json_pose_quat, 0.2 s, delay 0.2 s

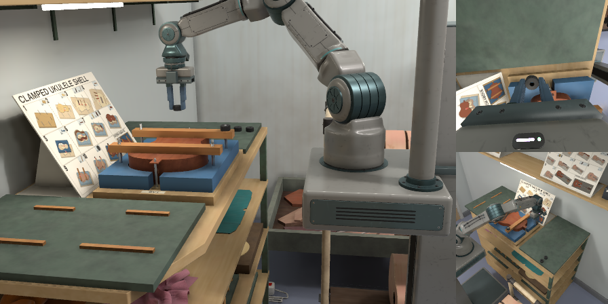R 596 -284 1034, 0 0 -100, -100 0 0, 27. Base. Camera 104 1244 1346, 20 -94 -28, -98 -20 -4
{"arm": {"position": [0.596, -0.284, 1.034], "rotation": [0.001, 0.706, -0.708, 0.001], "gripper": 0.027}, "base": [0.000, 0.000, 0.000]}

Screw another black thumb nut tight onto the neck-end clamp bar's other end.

{"arm": {"position": [0.633, -0.205, 1.045], "rotation": [0.001, 0.874, -0.485, 0.001], "gripper": 0.000}}
